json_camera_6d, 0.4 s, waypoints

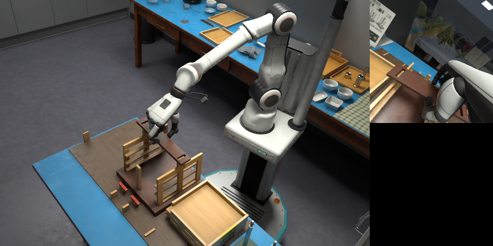R -91 71 1465, -9 80 59, -74 35 -58, 27, tips 24 34 156, 24 99 157, 9 64 89, -15 61 80, -31 58 74. Base. Camera 1255, 7 -76 -65
{"arm": {"position": [-0.091, 0.071, 1.465], "rotation": [0.669, 0.492, -0.557, -0.737, 0.347, -0.580], "gripper": 0.027, "thumb": [0.024, 0.034, 0.156], "index": [0.024, 0.099, 0.157], "middle": [0.009, 0.064, 0.089], "ring": [-0.015, 0.061, 0.080], "little": [-0.031, 0.058, 0.074]}, "base": [0.000, 0.000, 0.000]}

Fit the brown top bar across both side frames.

{"arm": {"position": [-0.087, 0.078, 1.464], "rotation": [0.669, 0.492, -0.557, -0.737, 0.347, -0.580], "gripper": 0.011, "thumb": [0.024, 0.044, 0.152], "index": [0.025, 0.089, 0.154], "middle": [0.009, 0.064, 0.089], "ring": [-0.015, 0.062, 0.079], "little": [-0.030, 0.057, 0.075]}, "base": [0.000, 0.000, 0.000]}
